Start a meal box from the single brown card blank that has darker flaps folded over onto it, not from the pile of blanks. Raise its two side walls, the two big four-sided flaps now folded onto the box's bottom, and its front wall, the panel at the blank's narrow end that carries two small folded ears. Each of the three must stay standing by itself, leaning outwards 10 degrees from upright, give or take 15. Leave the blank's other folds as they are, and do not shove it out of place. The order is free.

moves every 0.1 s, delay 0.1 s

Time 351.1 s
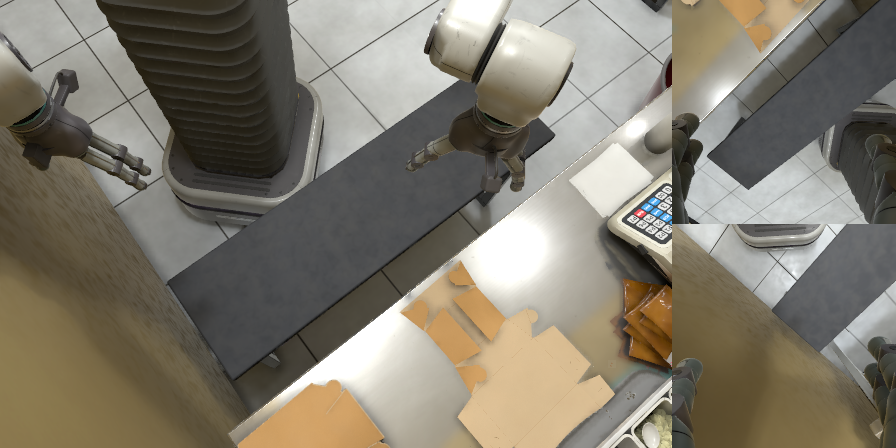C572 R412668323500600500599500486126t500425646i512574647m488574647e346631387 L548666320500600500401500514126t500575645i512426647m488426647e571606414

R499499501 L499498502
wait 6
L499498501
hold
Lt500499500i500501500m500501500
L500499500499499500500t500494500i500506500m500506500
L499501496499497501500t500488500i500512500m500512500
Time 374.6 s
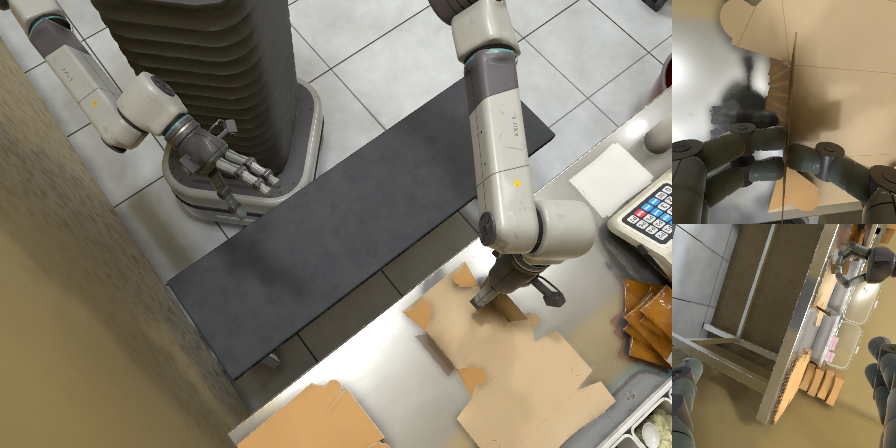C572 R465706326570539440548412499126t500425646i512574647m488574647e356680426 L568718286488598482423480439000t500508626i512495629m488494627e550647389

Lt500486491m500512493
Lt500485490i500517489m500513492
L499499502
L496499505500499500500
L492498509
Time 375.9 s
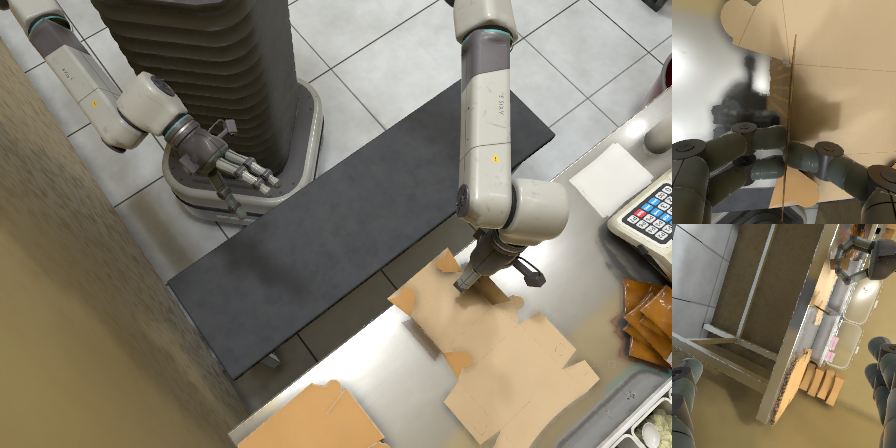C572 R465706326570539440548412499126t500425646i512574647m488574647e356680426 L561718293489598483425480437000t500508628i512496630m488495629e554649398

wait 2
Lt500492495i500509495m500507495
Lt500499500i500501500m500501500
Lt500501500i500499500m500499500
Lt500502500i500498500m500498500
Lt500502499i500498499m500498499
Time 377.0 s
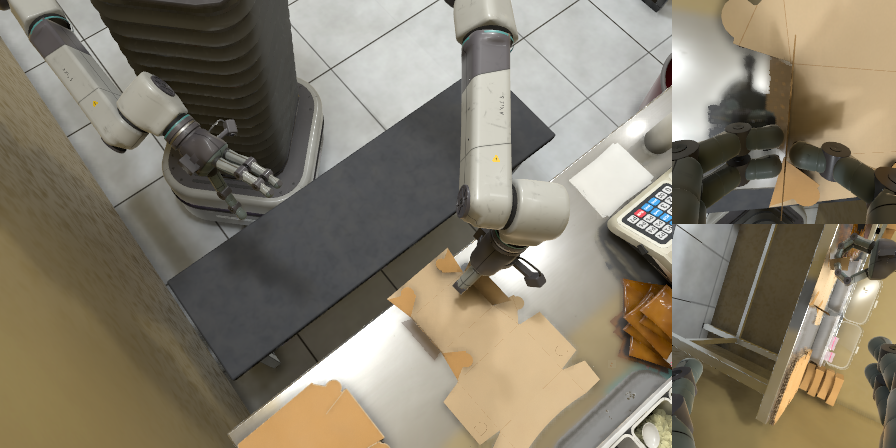C572 R465706326570539440548412499126t500425646i512574647m488574647e356680426 L561718293489598483425481437005t500513628i512491630m488491629e554649398

hold
L499495502t500505501i500494500m500494501
L500490503t500510502i500489501m500489501
L501483504t500515501i500485501m500484501
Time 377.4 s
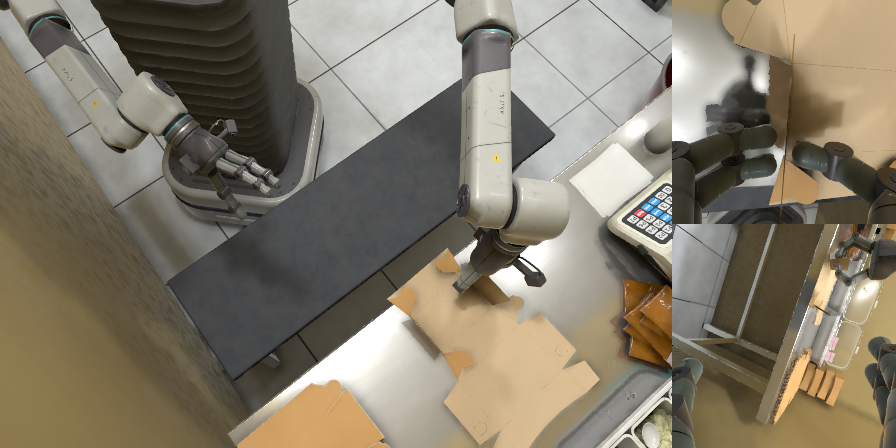C572 R465706326570539440548412499126t500425646i512574647m488574647e356680426 L561717293489598483425480437013t500516629i512486630m488486630e554649399

L502477505t500515502i500485500m500485500e510490505
L501474505499506498500t500510501
L501473505500516494500
L497479504501523491500
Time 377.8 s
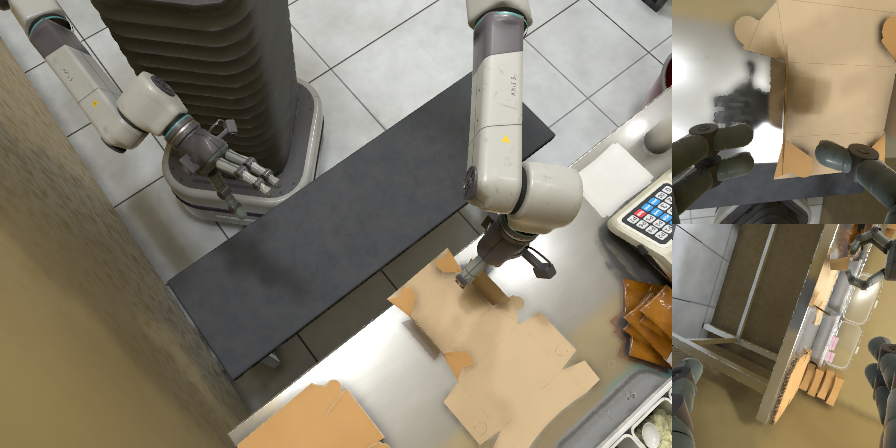C572 R465706326570539440548412499126t500425646i512574647m488574647e356680426 L562708295490598483420482443044t500532631i512470631m488470631e558645401

L492490501500525490500t500500499
L488497500500526489500
L485498500500525489500
L484497499500525489500
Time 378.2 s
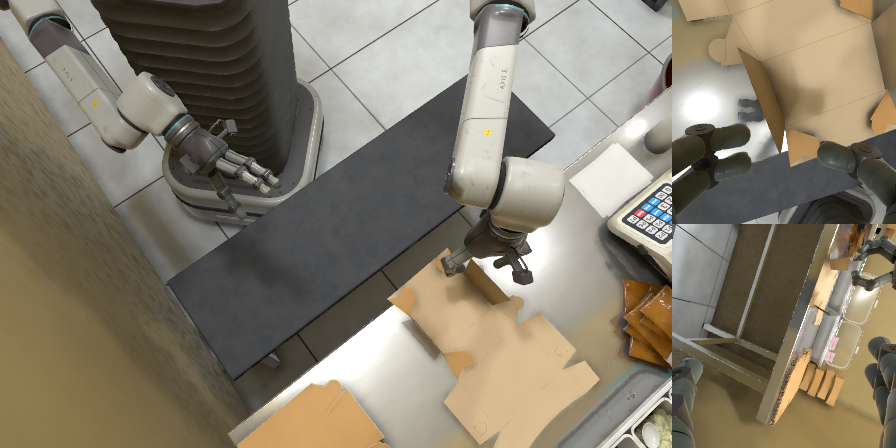C572 R465706326570539440548412499126t500425646i512574647m488574647e356680426 L559704295500599485403496476046t500532630i512469631m488469630e560641400

L483498499500525490500
L482498499500525490500
L481498499500525490500
L481502499500525490500
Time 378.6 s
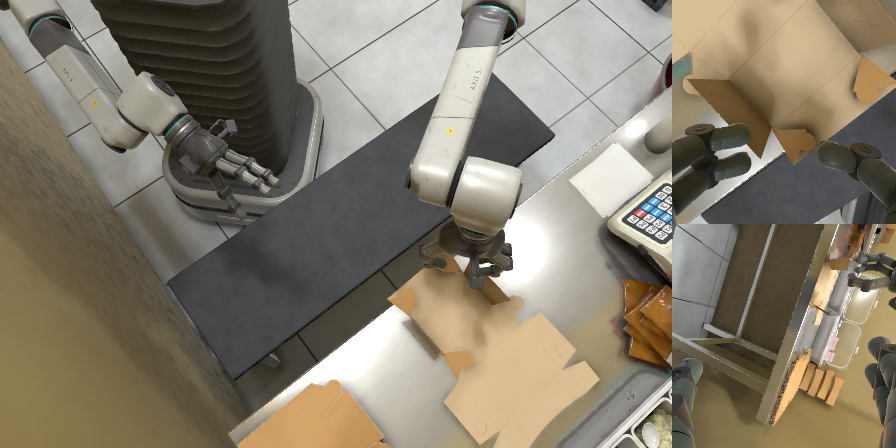C572 R465706326570539440548412499126t500425646i512574647m488574647e356680426 L552704294510598484402512514046t500532630i512469631m488469630e560640399

L482509500500525489500
L483513500500525489500
L483512499500525490500
L485511500500526490500
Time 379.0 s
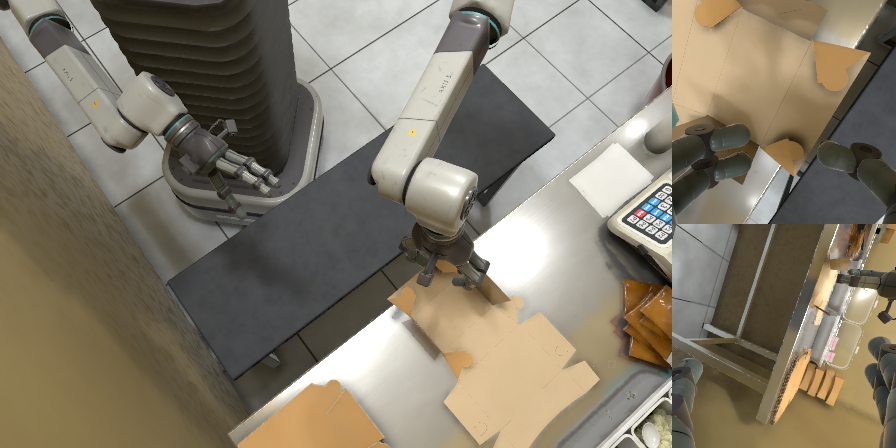C572 R465706326570539440548412499126t500425646i512574647m488574647e356680426 L545709294518596479417527549046t500532630i512469631m488469630e559641398

L488509500500525490500e501498499
L492507501500520492500
L496502501500509496500
hold
